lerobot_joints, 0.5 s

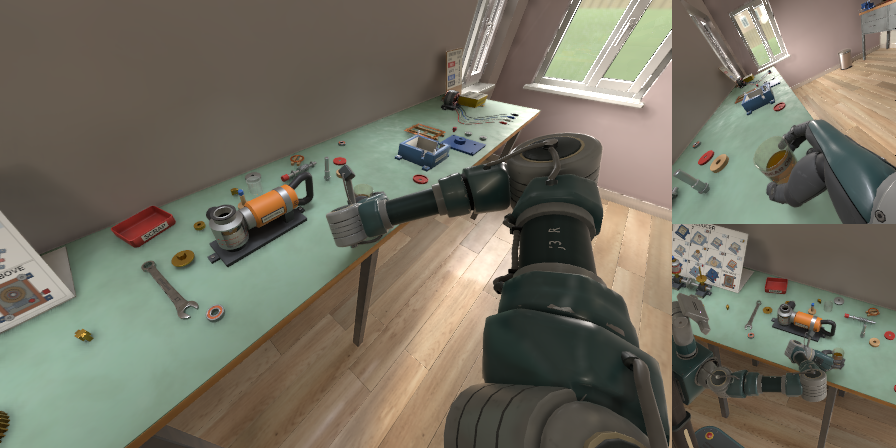R joints 109 61 -132 116 -154 95 13, 568 -389 925, 84 -22 -50, -25 -97 -1, 50, tips 15 13 125, 24 78 125, 6 79 125, -10 40 66, -21 39 60. Torso joints 609. Base. Head -30 42. Camera 125 -46 1337, 64 -37 -67, -50 -87 0
{"j1.pos": 109.0, "j2.pos": 61.0, "j3.pos": -131.8, "j4.pos": 116.4, "j5.pos": -153.8, "j6.pos": 94.7, "j7.pos": 12.6, "grip.pos": 53, "thumb_x.pos": 15.0, "thumb_y.pos": 12.9, "thumb_z.pos": 124.7, "index_x.pos": 23.8, "index_y.pos": 78.1, "index_z.pos": 125.4, "middle_x.pos": 5.8, "middle_y.pos": 78.5, "middle_z.pos": 125.3, "ring_x.pos": -10.0, "ring_y.pos": 40.1, "ring_z.pos": 66.1, "little_x.pos": -21.4, "little_y.pos": 39.1, "little_z.pos": 59.6, "t1.pos": 608.7, "forward.pos": 0.0, "left.pos": 0.0, "turn_left.pos": 0.0, "pan.pos": -29.9, "tilt.pos": 42.0}

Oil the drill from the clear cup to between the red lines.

{"j1.pos": 109.0, "j2.pos": 61.0, "j3.pos": -131.8, "j4.pos": 116.4, "j5.pos": -153.8, "j6.pos": 94.7, "j7.pos": 12.6, "grip.pos": 31, "thumb_x.pos": 16.1, "thumb_y.pos": 37.1, "thumb_z.pos": 120.6, "index_x.pos": 22.7, "index_y.pos": 64.5, "index_z.pos": 123.4, "middle_x.pos": 5.8, "middle_y.pos": 65.7, "middle_z.pos": 122.2, "ring_x.pos": -10.0, "ring_y.pos": 40.1, "ring_z.pos": 62.3, "little_x.pos": -20.4, "little_y.pos": 39.6, "little_z.pos": 55.8, "t1.pos": 608.7, "forward.pos": -0.1, "left.pos": 0.1, "turn_left.pos": 0.0, "pan.pos": -29.9, "tilt.pos": 42.0}
